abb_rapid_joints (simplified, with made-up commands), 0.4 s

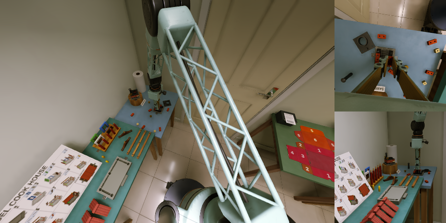R joints -43 61 96 0 23 -48, 629 553 75, 0 0 -100, -100 0 0, 16. Torso joints 255. Camera 47 235 944, 53 20 -82, 35 -94 0
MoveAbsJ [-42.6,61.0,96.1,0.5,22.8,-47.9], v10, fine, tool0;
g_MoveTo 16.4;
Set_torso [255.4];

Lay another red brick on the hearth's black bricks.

MoveAbsJ [-42.6,61.8,95.8,0.4,22.3,-48.0], v30, fine, tool0;
g_MoveTo 8.8;
